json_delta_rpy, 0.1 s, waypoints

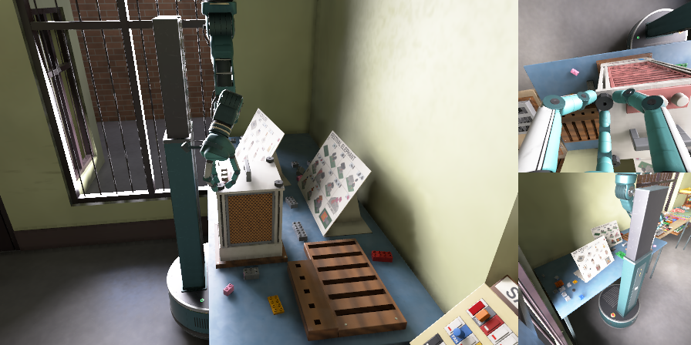R 37 -530 1060, 0 1 -100, 62 78 0, 29, tips 0 -23 151, 19 11 151, -20 12 152. Base. Camera 28 -1479 1565, 12 89 -44, 99 -14 -1

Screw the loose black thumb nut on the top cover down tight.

{"arm": {"position": {"x": -0.8, "y": 0.8, "z": -0.1}, "rotation": {"roll": -0.4, "pitch": -0.1, "yaw": 24.1}, "grip": 0.22, "thumb": {"thumb_x": 0.0, "thumb_y": -1.5, "thumb_z": 1.0}, "index": {"index_x": 1.2, "index_y": 0.5, "index_z": 0.8}, "middle": {"middle_x": -1.0, "middle_y": 1.0, "middle_z": 1.0}}}
